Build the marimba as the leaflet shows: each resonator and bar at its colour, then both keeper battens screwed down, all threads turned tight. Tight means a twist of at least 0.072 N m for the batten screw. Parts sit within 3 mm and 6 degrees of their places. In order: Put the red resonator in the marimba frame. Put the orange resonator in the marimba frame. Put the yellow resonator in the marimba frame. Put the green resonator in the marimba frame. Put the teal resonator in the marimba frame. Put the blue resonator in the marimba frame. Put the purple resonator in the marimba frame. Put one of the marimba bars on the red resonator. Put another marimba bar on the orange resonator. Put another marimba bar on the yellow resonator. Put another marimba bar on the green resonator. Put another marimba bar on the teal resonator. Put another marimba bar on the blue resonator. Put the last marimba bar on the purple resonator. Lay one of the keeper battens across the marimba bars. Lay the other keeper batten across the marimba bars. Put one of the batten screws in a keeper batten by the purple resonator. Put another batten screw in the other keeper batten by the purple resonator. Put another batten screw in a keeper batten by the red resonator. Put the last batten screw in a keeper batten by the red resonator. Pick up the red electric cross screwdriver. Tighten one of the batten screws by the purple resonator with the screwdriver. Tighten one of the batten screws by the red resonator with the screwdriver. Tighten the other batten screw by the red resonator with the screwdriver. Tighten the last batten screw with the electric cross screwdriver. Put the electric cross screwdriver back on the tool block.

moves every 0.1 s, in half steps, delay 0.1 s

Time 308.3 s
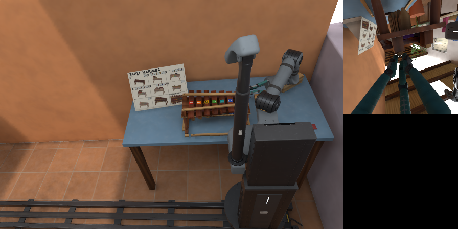C547 R577783535402504482518553417018e633727530

R504498502
R515490505
R527482505504498499500
R535476505513494496500
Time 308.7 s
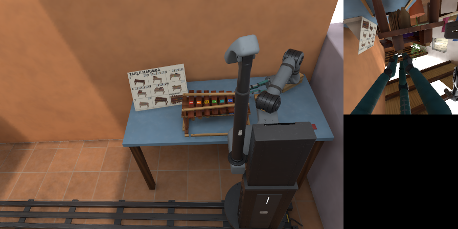C547 R580781535402505481519554418018e634726529

R537486507529486492500
R538506508546478487500
R536522510557472485500
R534530510559466484500
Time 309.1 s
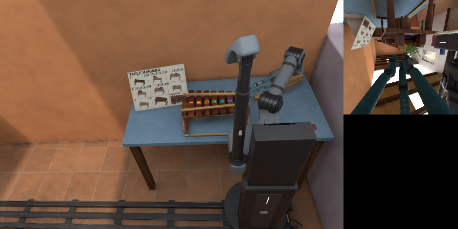C547 R588782537407522471536573442018e633721528

R532536514556464483500
R529542517554462485500
R528544521553458486500
R526546525551456485500
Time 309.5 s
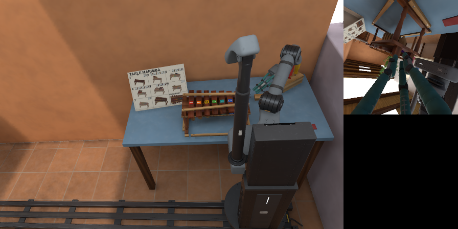C547 R595790540422547460556582488018e627719531

R529550528549456485500
R530550532549454487500
R531548536547450489500
R534546542546448487500
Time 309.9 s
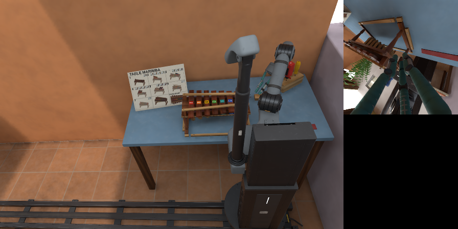C547 R602801547443570457559571537018e621719534

R537546545546446487500
R539544548544444489500
R541544552541442489500
R542544557539440489500
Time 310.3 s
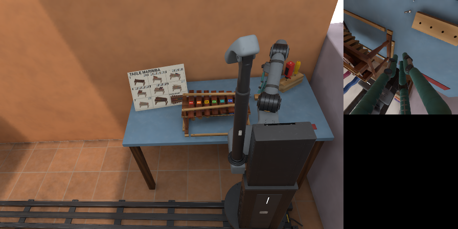C547 R611810557468587463539548578018e614719536

R542544559536440488500
R542542565536438488500
R542542568536436488500
R541540571534436490500
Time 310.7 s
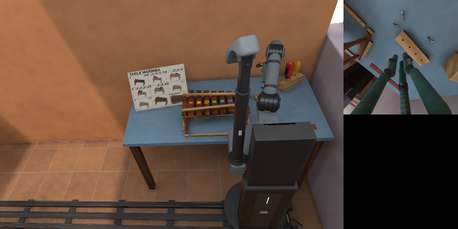C547 R620820570490597477500524597018e610720539

R540536569531440490500
R539530565527444488500
R532530552523454489500
R523532539517466492500
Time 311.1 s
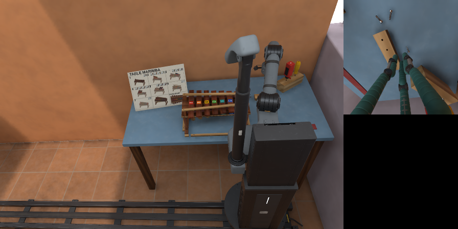C547 R628827584504600494461507592018e610722540

R515534525511478495500
R507534510
R501526501
hold
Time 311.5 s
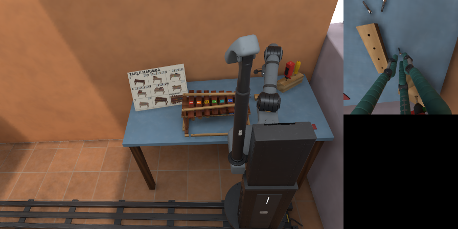C547 R630834587507600499452504588018e610726542

R500502500
hold
hold
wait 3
R501508499500498500500
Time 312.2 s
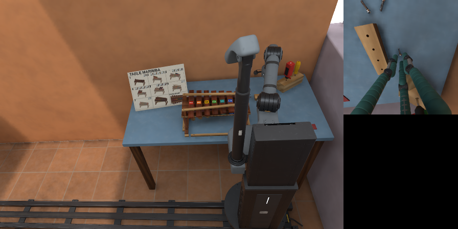C547 R630834587507600500452503588018e610726542

R501514499500496500500
R500516500500496500500
R500512500
R500506500
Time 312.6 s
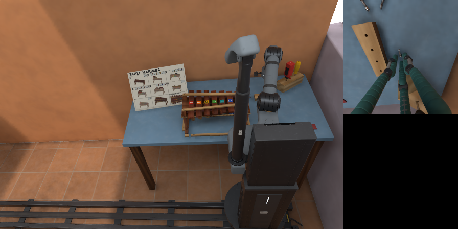C547 R631837587507600500450503587018e611727542

R500502500
hold
hold
R500500500500500500491
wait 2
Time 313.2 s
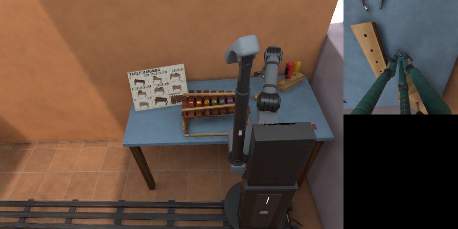C547 R631837587507600500450503587016e611728542

hold
R500500500500500500496
hold
hold
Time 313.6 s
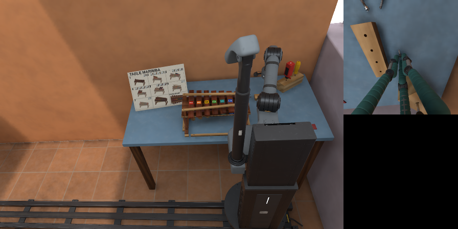C547 R631837587507600500450503587011e611728542

hold
R500490500
R499470499500502500500
R492454486494512500500
R480446467486526500500
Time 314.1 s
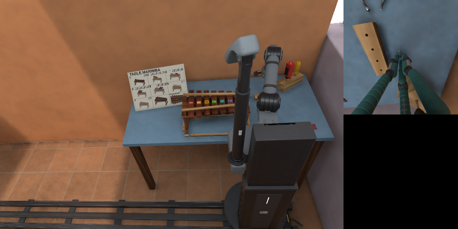C547 R630833586507600500452503587011e610724541

R468440445477542499500
R460434425469556499500
R456434409463562496500
R454438401458562493500
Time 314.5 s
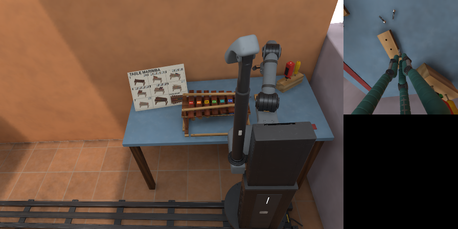C547 R623819574504598482483519597011e605717538

R453444397456560491500
R450448399455560493500
R451450404455560493500
R452448408454558491500
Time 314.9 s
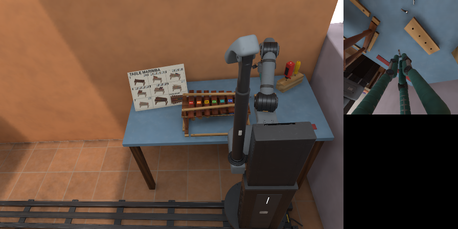C547 R612807553493589454527546585011e603714537

R452446413454558491500
R452442419451556491500
R456440424451554491500
R459440429449552493500
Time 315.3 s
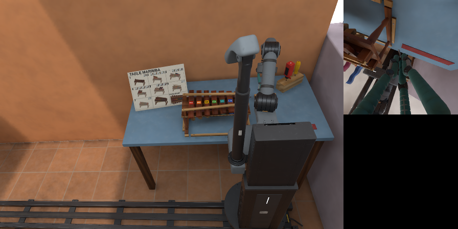C547 R601795535474571434558566548011e605713535

R458442435448550494500
R457444442446548495500
R454450450446544495500
R452456457445542497500
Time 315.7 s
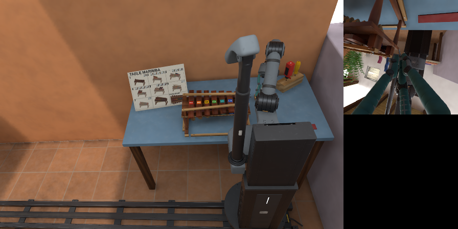C547 R591783522451546426570572498011e611713534

R449462463445540497500
R446466468445536497500
R450478476449530498500
R457490483458524499500
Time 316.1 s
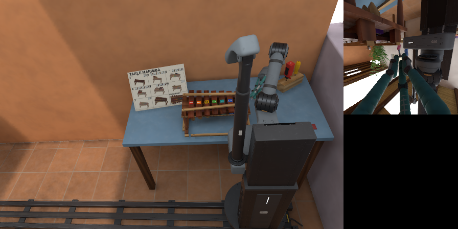C547 R580775515431517430564560452011e615717535

R472506491472516499500
R487522495
R497524500
R500514500
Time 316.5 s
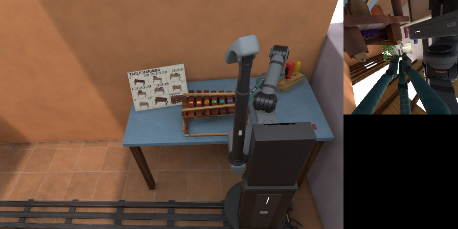C547 R575778513424505435558551436011e617723537

R500504500
hold
hold
hold
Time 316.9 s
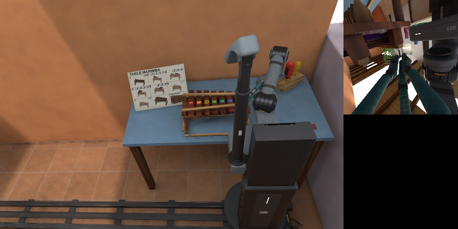C547 R575779513424506435558551437011e616723537

hold
hold
R501504501501500501500
R501508501504500504500
R501510501
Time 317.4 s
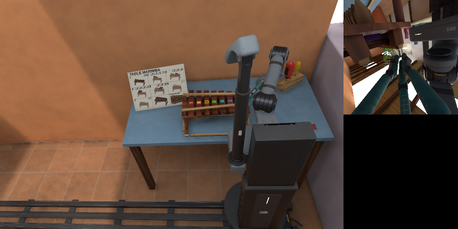C547 R575779514424506435558553438011e617724537

R501508501
R500504500
R500502500
hold
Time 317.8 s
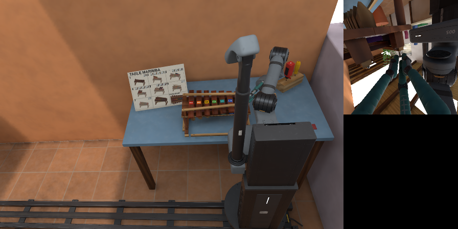C547 R575781514424506435557553438011e617725537

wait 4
R500504500
R499506499
R499508499
R500508500
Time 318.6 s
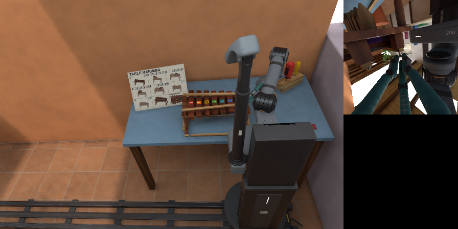C547 R575782514424506435557553438011e617726538

R500510500
R500510500
hold
hold
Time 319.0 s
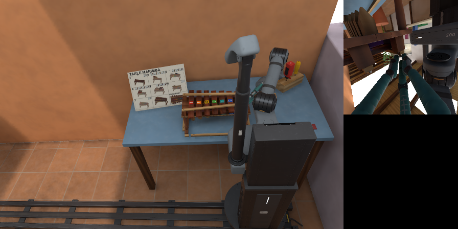C547 R575783514424505435557553438011e617727538

hold
R500500500500500500510
R500500500500500500507
hold
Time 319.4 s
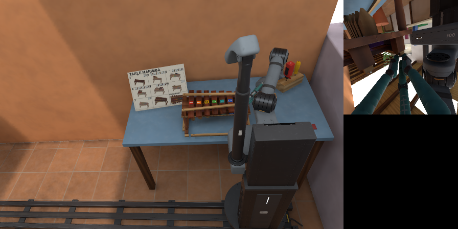C547 R575783514424506435557553438015e617727538

R500502500
R504498504
R512490510
R522480515506496503500
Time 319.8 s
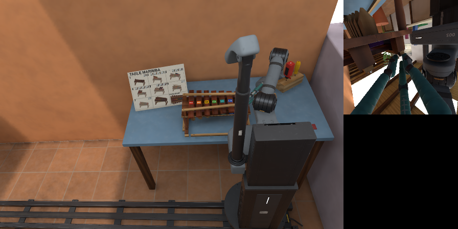C547 R575783514424506435557553438018e618727538

R526474514514490509500
R525482507528480518500
R526496498542468527500
R526508495550460533500
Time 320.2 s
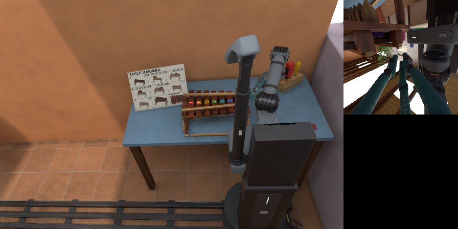C547 R581779516431511428558567454018e616723538

R526514498550456536500
R525518501545454537500
R525520507544452538500
R524522511541450538500
